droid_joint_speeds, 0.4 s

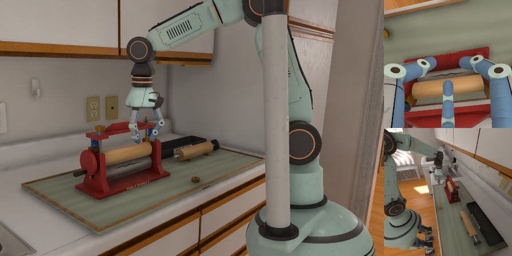R joints -34 7 105 -4 63 -15, 354 231 192, -1 -1 -100, 64 77 -1, 40, tips 0 -28 147, 25 14 146, -24 14 146. Torso joints 292. Base. Camera -379 868 426, 63 -75 -21, -76 -65 4

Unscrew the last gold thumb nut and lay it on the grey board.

[-0.15, 0.30, -0.71, -0.01, 0.41, 0.84, 0.72, 0.000, 0.000, 0.000, 0.000, 0.000, 0.000, 0.000, 0.000, 0.000, 0.000, 0.000, 0.000, 0.000]
